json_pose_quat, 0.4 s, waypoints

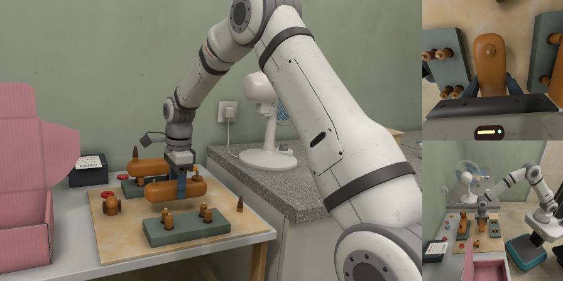R 637 -146 70, 1 0 -100, 93 -36 1, 55. Camera -6 389 445, 67 -69 -26, -70 -71 5
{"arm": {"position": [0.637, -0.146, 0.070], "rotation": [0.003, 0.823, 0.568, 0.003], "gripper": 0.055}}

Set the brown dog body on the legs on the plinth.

{"arm": {"position": [0.567, -0.112, 0.110], "rotation": [0.002, 0.823, 0.567, 0.002], "gripper": 0.046}}
